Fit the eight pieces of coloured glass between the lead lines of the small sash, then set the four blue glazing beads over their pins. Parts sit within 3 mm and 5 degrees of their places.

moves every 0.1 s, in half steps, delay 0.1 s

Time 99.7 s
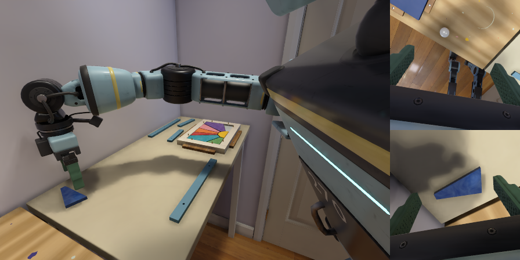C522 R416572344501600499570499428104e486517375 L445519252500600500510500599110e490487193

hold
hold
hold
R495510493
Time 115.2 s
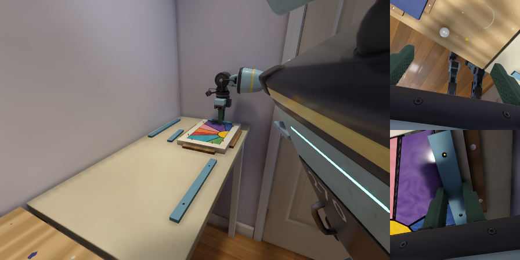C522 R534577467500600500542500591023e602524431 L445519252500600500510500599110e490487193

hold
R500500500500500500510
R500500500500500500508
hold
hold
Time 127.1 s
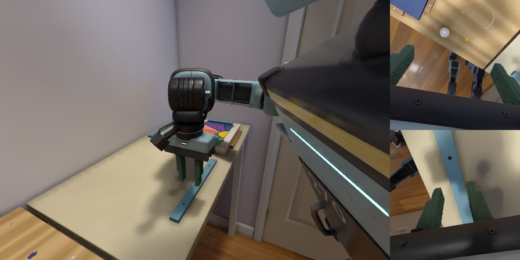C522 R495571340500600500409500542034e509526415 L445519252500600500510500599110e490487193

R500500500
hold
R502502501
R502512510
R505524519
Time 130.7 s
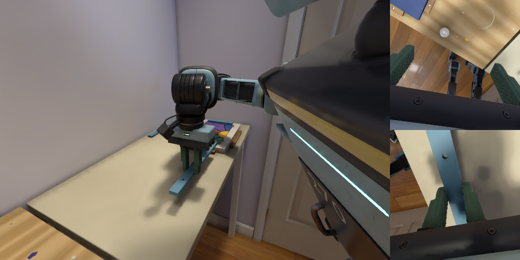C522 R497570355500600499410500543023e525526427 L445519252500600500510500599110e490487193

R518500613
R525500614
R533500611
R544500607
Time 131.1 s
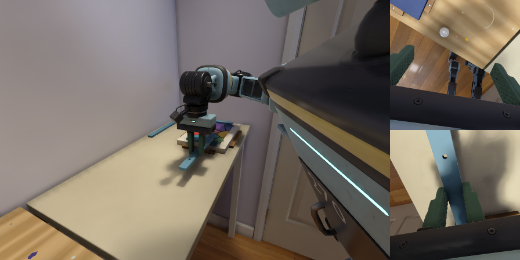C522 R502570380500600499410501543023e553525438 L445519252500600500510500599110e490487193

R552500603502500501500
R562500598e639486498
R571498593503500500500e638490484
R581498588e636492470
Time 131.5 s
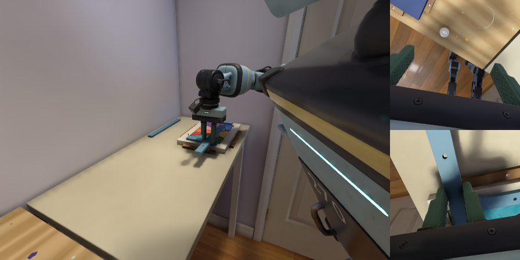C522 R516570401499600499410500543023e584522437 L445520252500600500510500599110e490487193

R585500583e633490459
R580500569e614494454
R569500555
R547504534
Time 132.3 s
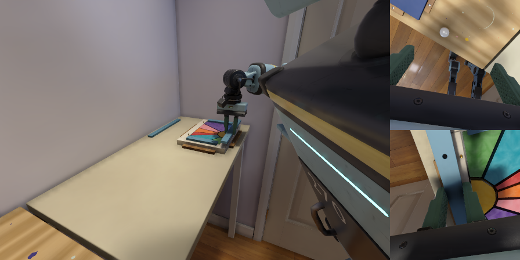C522 R536572418500600499409500543023e613520425 L445519252500600500510500599110e490487193

hold
hold
R495500506
R489502514
R486504517
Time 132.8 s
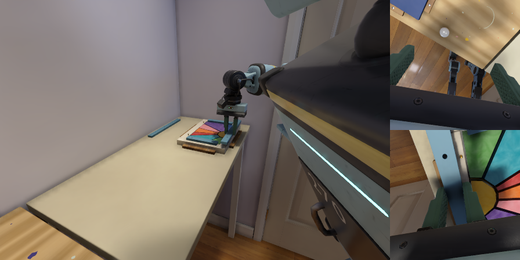C522 R536573419500600499410500543023e612519426 L445519252500600500510500599110e490487193

R487506515
R493504512
R496502507
R499506502
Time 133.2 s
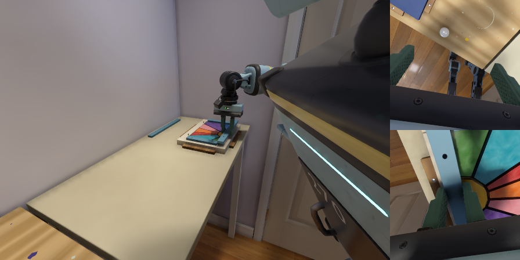C522 R533574422500600499410500543023e610519427 L445519252500600500510500599110e490487193

R500510500
R500512500
R500510500
R500508500
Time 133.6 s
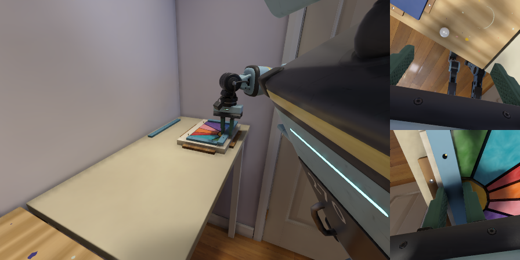C522 R533576422500600499410500543023e610519427 L445519252500600500510500599110e490487193

R500508500
Re497506500
hold
hold
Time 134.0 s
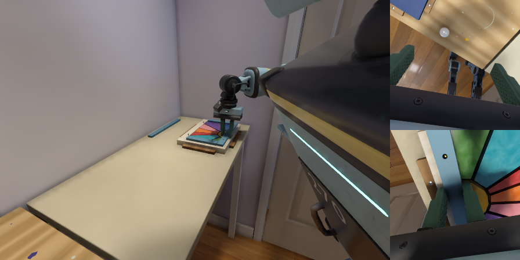C522 R533577422500600499410500543023e610520427 L445520252500600500510500599110e490487194

hold
R500500500500500500510
R500500500500500500508
hold
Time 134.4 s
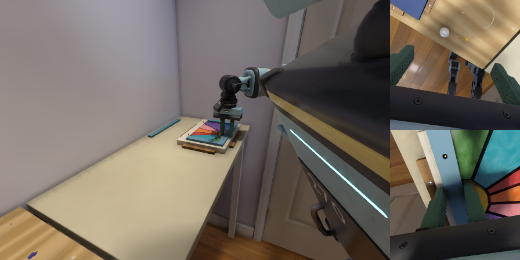C522 R533577422500600499410500543033e610520427 L445519252500600500510500599110e490487194

hold
hold
hold
R500490500
R500478500
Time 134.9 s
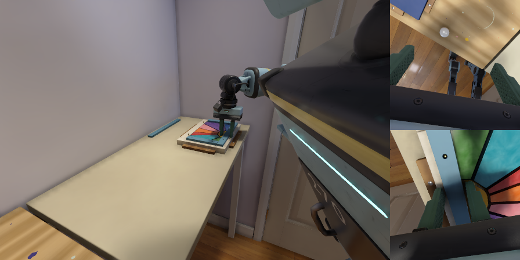C522 R533576422500600499410500543031e610520427 L445519252500600500510500599110e490487194

R497472500
R490474502500500500512
R470484511
R445494522500500500518
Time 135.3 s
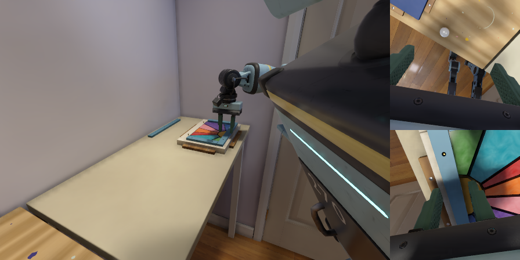C522 R530571423500600499410500543043e607519429 L445519252500600500510500599110e490487194

R417500535e418512539
R396502544500500500513e394514540
R382502548
R378502550500500500512
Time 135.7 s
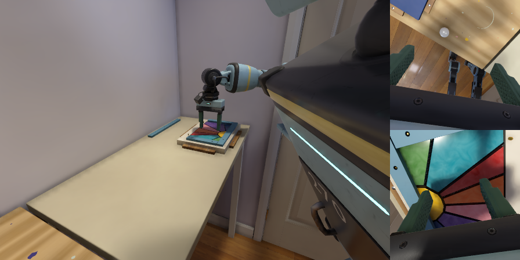C522 R509571432500600499410501543069e586521437 L445520252500600500510500599110e490487193

R377498551502500501500
R377500551
R377502551
R380502551503500500500e377508486
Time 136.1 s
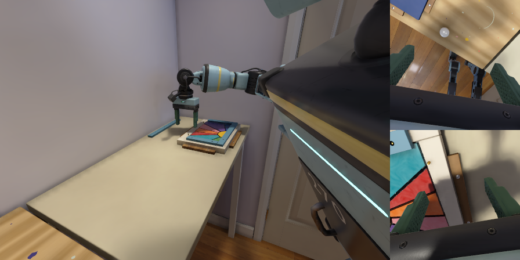C522 R483571443500600498410501543081e559524439 L445519252500600500510500599110e490487194

R389502546e384500477
R403498542e395502470
R433500530e425502474
R461504519
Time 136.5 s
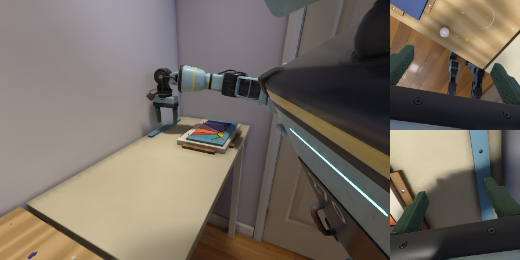C522 R462571451501600499410501543081e537525433 L445519252500600500510500599110e490487193

R481502510
R493500505
hold
hold
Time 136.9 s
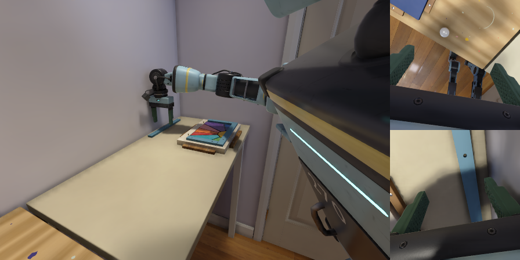C522 R460571453500600499410501543081e534525432 L445519252500600500510500599110e490487193

R504510511500500500496
R507524519
R507540516
R505546509
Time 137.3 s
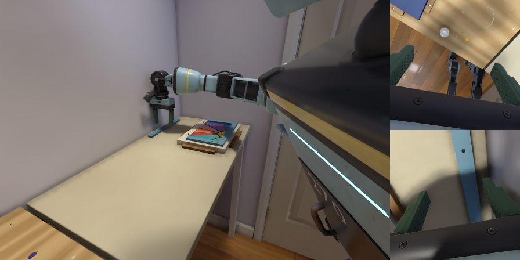C522 R461576455501600499410501543077e534526432 L445519252500600500510500599110e490487193

R502540504502500501500
R500530500
R500516500
hold
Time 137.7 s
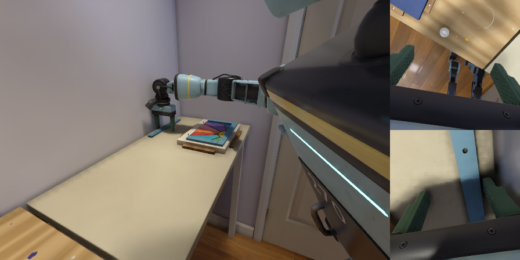C522 R461583456500600500410500543077e535528432 L445519252500600500510500599110e490487193

R500500500
R498500499500500500460
R500500500500500500460
R500500500500500500460
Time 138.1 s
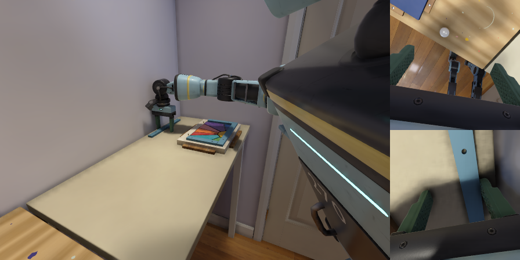C522 R461583456500600500410500543054e535528432 L445519252500600500510500599110e490487193

R500500500500500500463
hold
hold
hold
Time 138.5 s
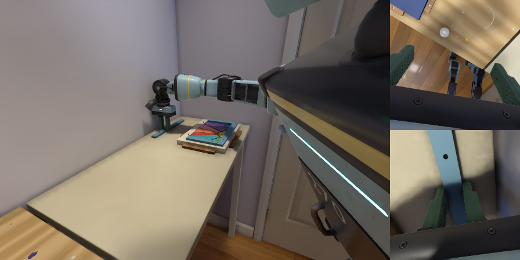C522 R461583456500600500410500543023e535528432 L445519252500600500510500599110e490487193

hold
R500488500
R500476500500500500490
R500458500
R504446498
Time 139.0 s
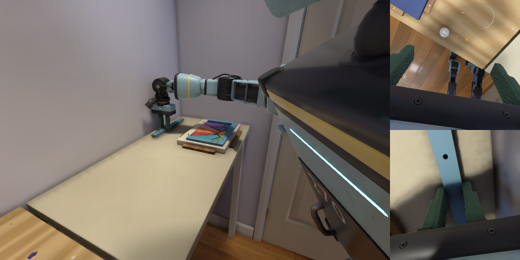C522 R461579456500600500410500543023e535527432 L445519252500600500510500599110e490487193

R515452492
R530468486
R553484477
R575494466500498500500
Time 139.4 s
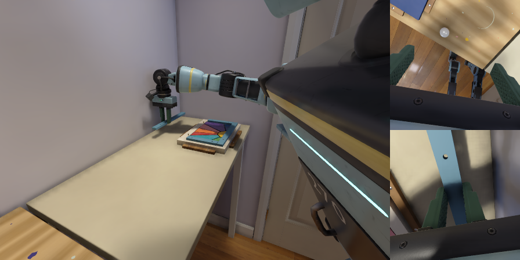C522 R466571454500600500410500543023e543525435 L445519252500600500510500599110e490487193

R590500457
R594500456497498500500
R580500463
R561502470
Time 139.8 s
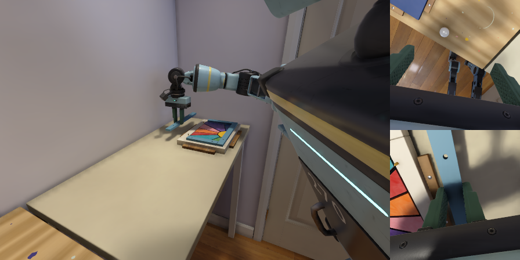C522 R485570445499600501409499541023e563524439 L445519252500600500510500599110e490487194

R537508481
R518514491
R507514498
R503512500
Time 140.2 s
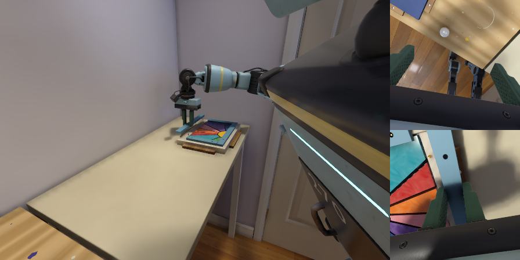C522 R491572441500600500409500541023e569523439 L445519252500600500510500599110e490487193

hold
hold
hold
R508500496
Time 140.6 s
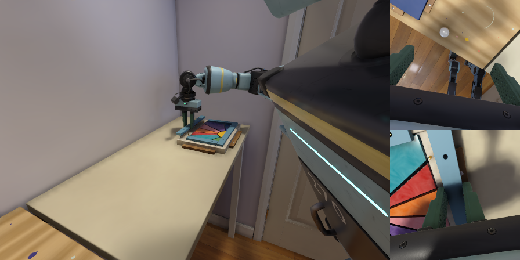C522 R492573441500600500409500541023e569523439 L445519252500600500510500599110e490487193

R516500493
R520500491
R519500490
R514500493
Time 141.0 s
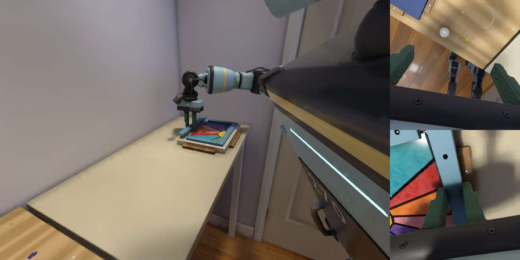C522 R495574440499600500409500541023e573522439 L445519252500600500510500599110e490487193

R508502496
R503506500
R500510500
R500512500501500498500
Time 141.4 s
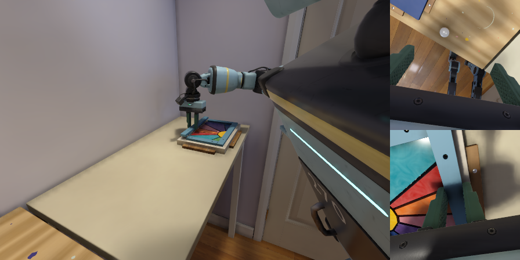C522 R497574439500600500409500541023e574522439 L445519252500600500510500599110e490487193

R500510500
R500508500
R500508500
hold
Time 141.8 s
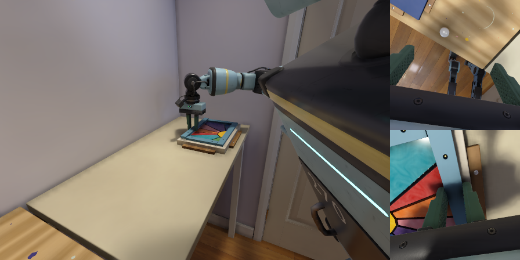C522 R497576439500600500409500542023e574522439 L445519252500600500510500599110e490487193

hold
hold
R500500500500500500510
R500500500500500500508
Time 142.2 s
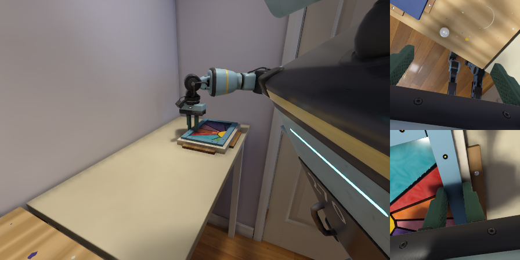C522 R497577439500600500409500542030e574522439 L445519252500600500510500599110e490487193

hold
hold
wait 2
R500486500
R500468500
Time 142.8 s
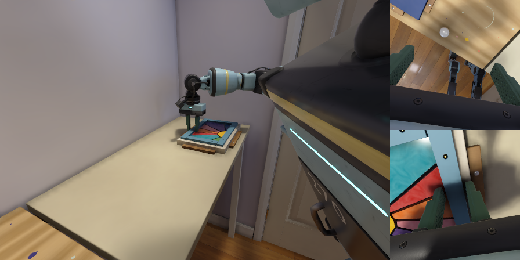C522 R497577439500600500409500542031e574522439 L445519252500600500510500599110e490487193

R500444497
R502426491500500500519
R510416472
R517414452500500500529
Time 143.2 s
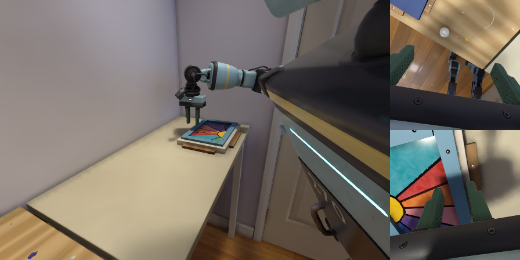C522 R497563438500600500409500542048e573521439 L445519252500600500510500599110e490487194

R525414430
R527420421
R518450447498500499500
R505484481
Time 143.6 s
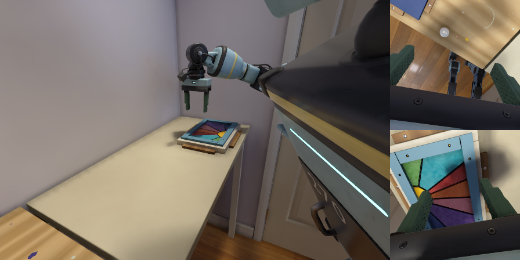C522 R502546423499600501409499541070e572520439 L445519252500600500510500599110e490487194

hold
R500502500
hold
hold
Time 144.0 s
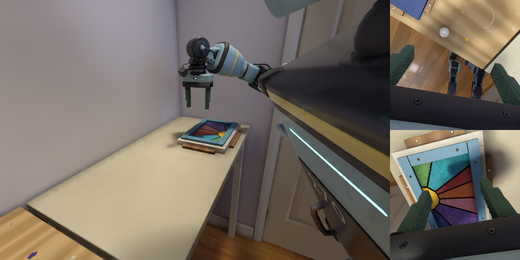C522 R503545422500600500409500542070e571521439 L445519252500600500510500599110e490487194

Re506492499 Le502500501
hold
hold
Re504492498
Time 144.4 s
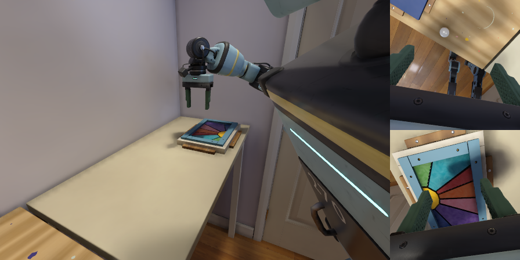C522 R503545422500600500409500542070e572520439 L445519252500600500510500599110e490487194

hold
Re507488498 Le502498501
hold
Re505484497
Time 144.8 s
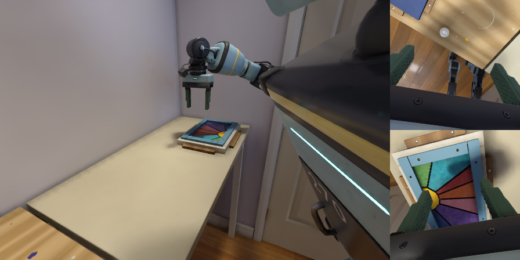C522 R503546422500600500409500542070e573518439 L445520252500600500510500599110e490487194

hold
Re508476496
hold
Re512466495
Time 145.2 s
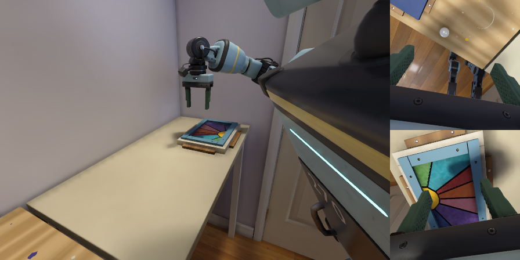C522 R503545422500600500409500542070e574514438 L445519252500600500510500599110e490487194

Re518452491
Re517446488
Re514446486
Re514442483
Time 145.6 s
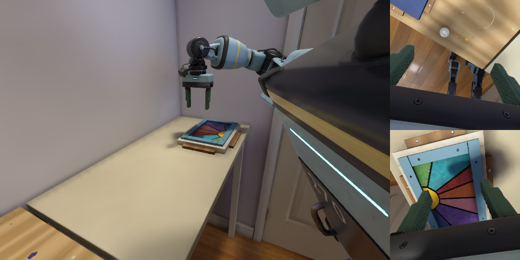C522 R503545422500600500409500542070e577503436 L445520252500600500510500599110e490487194

R502490494500500500520e512446482
R509470476e509462486
R510464469e509478492
R507476482
